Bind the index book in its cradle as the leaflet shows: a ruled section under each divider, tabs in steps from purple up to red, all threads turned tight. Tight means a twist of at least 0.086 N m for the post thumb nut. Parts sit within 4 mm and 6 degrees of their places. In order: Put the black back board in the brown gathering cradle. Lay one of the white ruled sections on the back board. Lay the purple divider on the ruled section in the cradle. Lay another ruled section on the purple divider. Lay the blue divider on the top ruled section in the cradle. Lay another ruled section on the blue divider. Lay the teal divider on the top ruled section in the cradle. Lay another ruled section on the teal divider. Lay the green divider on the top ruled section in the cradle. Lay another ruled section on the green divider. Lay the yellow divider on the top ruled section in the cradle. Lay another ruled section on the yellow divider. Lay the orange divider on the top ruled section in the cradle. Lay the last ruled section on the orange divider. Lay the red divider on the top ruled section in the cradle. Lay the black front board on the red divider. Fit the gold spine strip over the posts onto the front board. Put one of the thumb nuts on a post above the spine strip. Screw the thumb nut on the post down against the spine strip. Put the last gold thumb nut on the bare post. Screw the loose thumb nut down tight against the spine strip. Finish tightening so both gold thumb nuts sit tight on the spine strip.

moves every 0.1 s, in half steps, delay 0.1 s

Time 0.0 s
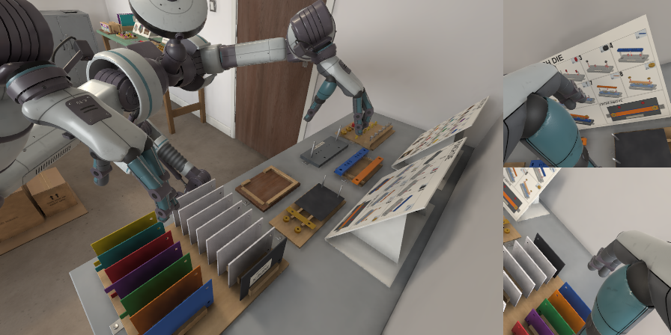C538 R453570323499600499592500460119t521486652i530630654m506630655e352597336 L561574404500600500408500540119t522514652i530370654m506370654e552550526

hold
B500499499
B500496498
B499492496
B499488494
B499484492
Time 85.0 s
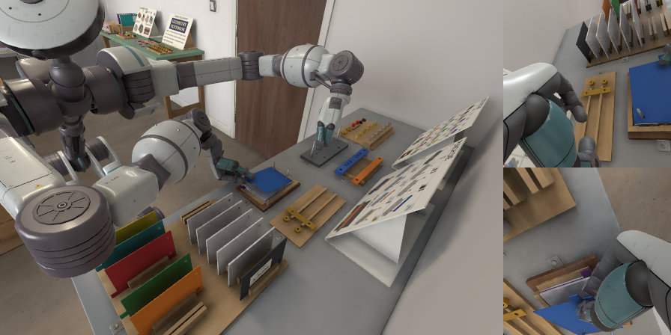C538 R504631409595524480480596517000t521546653i526567655m509556579e430583314 L562604421500600500530500595012t524465633i526419635m508446593e503573527

R504494495505500524500t500492500i498511499m500498508
R503496493506500525500t500495500i498508499m500498509
R497496490506500523500i499503500m500499509
R491498484504500517500t500501500m500500503
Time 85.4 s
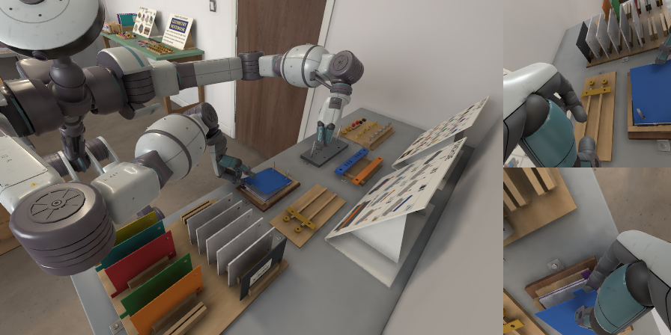C538 R504631408591538480466592520006t521539653i524576655m509554586e430582313 L562604421500600500530500595012t524465633i526419635m508446593e503573527

R488496479503500510500t500502500m500500503
R484498477501500509500m499501503
R481494477503502508500e482492474
R478478479509504509500
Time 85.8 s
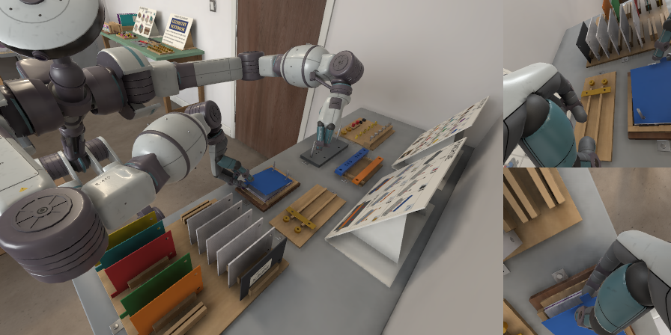C538 R501631403586548482456587523004t521540653i524576655m508554592e426581308 L562604421500600500530500595012t524465633i526419635m508446593e503573527

R476460483515504511500
R475444486522506517500
R475434486527508520500
R475434481529508521500
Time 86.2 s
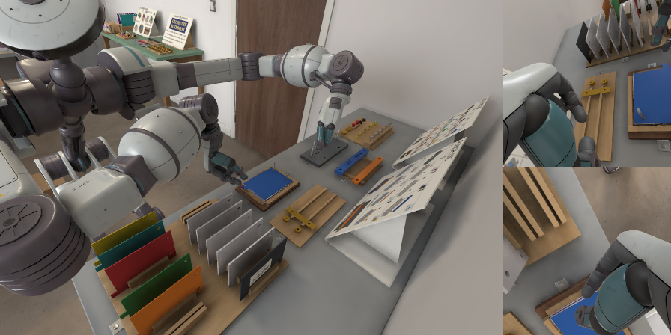C538 R495621400580558485449579535004t521540653i524576655m508555593e421580302 L562604421500600500530500595012t524465633i526419635m508446593e503573527

R476442473531508520500
R476456458531508520500
R475470447529508521500
R476480438529508521500e443528454
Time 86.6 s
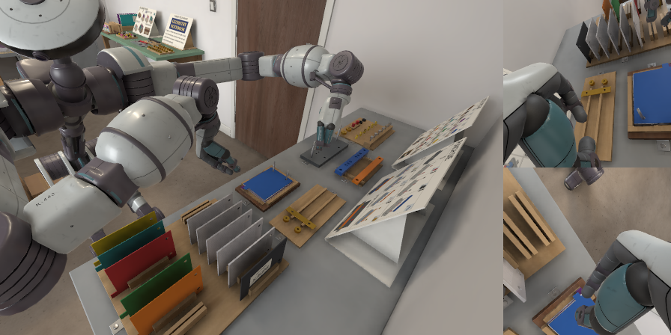C538 R489611393570572496441560554004t521540653i524576655m508555593e411584293 L562604421500600500530500595012t524465633i526419635m508446593e503573527

R477484436529508521500e439530455
R477486436531508520500
R478488435531510520500
R477488433531510522500
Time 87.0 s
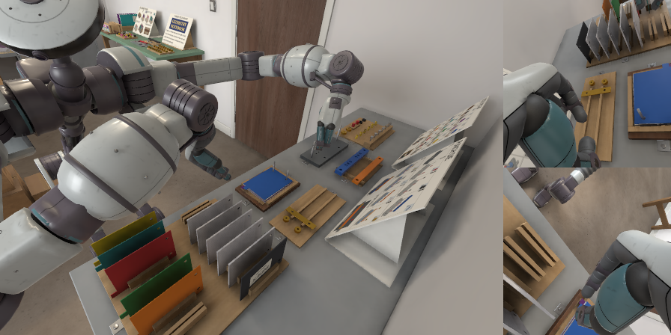C538 R483607380558581509438537569004t521540653i524576655m508555593e398592284 L562604421500600500530500595012t524465633i526419635m508446593e503572527

R477488433531508522500
R478488435529508521500
R477492436529508521500
R475498437529508521500
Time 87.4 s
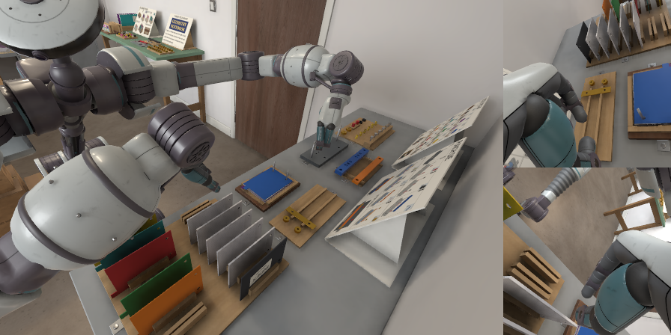C538 R477605366546585525439510578004t521540653i524576655m508555593e386599279 L562604421500600500530500595012t524465633i526419635m508446593e503572527

R475508440528508519500
R475520444527508518500
R477526453524506517500
R481522467518504515500
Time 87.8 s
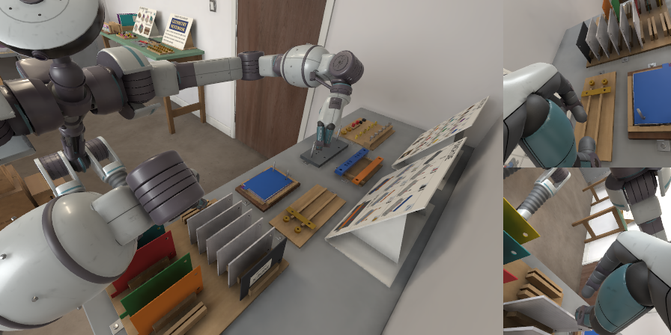C538 R471607354536584541444485581004t521540653i524576655m508555593e375608276 L562604421500600500530500595012t524465633i526419635m508446593e503572527

R488516479511502509500
R495508489505502504500
hold
hold
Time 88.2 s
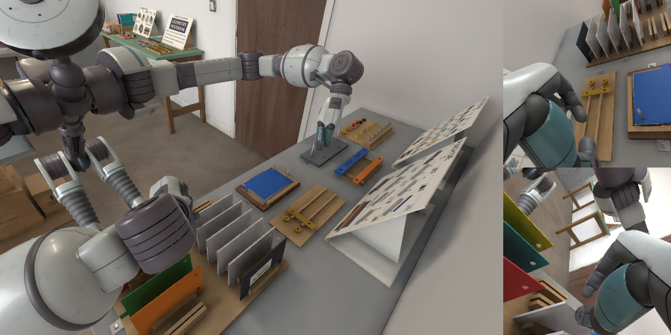C538 R469610350533582547446476581004t521540653i524576655m508555593e372610276 L562604421500600500530500595012t524465633i526419635m508446593e503572527

hold
R498506501
R498512501
R500522500
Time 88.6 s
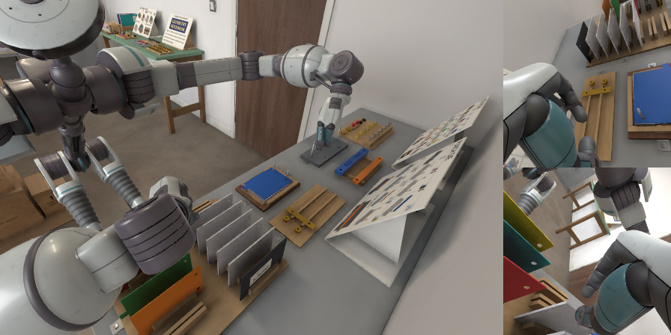C538 R469611350532583546446476581004t521540653i524576655m508555593e372610276 L562604421500600500530500595012t524465633i526419635m508446593e503572527

R500530500i500498500
R500534500t500504500i500494500
R500532500
R500526500i501494500
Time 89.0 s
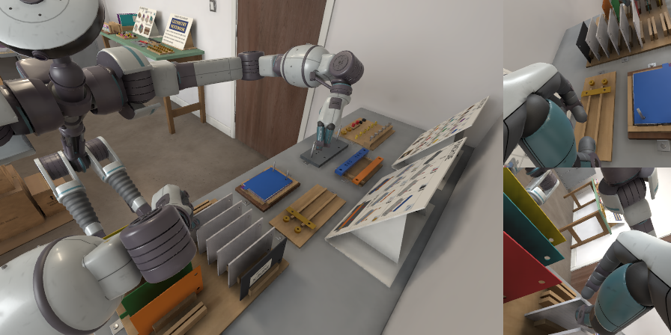C538 R469618350532582546446476581000t521543653i524571655m508555593e370614276 L562604421500600500530500595012t524465633i526419635m508446593e503572527

R500518500t500503500i501494500
R500508500t500503501i501494500
Rt500503500
Rt500502499i500495498
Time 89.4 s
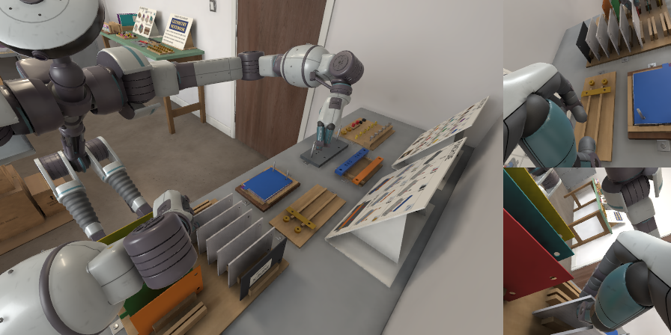C538 R468620350532583546446476581000t521545654i525566656m508555593e369615277 L562604421500600500530500595012t524465633i526419635m508446593e503572527

Rt501511496i502488496m501499497
Rt502520493i503482493m501499496
Rt503523491i504481492
Rm500500496
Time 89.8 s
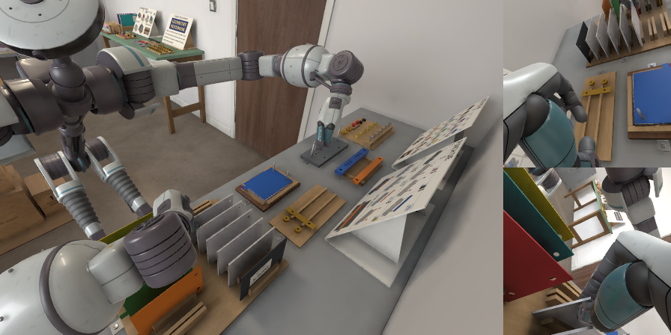C538 R468620351532583546446476581000t521545653i525562654m509554590e369615277 L562604421500600500530500595012t524465633i526419635m508446593e503572527

Ri503483493m500500496
Rt503522492m500500496
Rm500500496
hold
